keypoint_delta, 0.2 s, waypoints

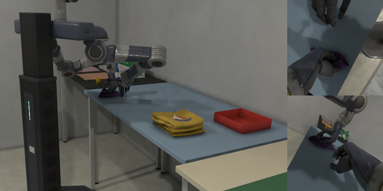R -128 509 2008, -6 91 42, -13 -42 90, 20, tips 15 30 125, 21 64 125, 4 65 125, -13 65 122, -28 67 109. L -246 528 2114, -64 77 2, -77 -64 4, 8, tips 15 -34 125, 21 -57 126, 4 -57 126, -13 -51 122, -27 -52 109. Base. Camera 564, 1 25 97, 100 -2 0

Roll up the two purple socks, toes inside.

R500500499500501497499498505t500500500i500500500m500500500r500500499l500500500 L505500505512510490501499493t500498499i500502500m500500500r500500500l499499500 B500500500
